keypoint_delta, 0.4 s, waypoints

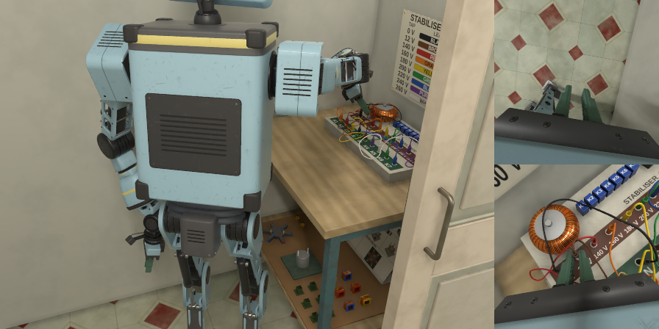R 458 771 1686, 56 83 -9, -15 0 -99, 10. L -386 1208 1278, -24 97 -11, -28 4 96, 20. Base. Camera 1682, -1 52 86, 100 2 0

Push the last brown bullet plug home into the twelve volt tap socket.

R502508501496501489500501509 L500500500 B500500500
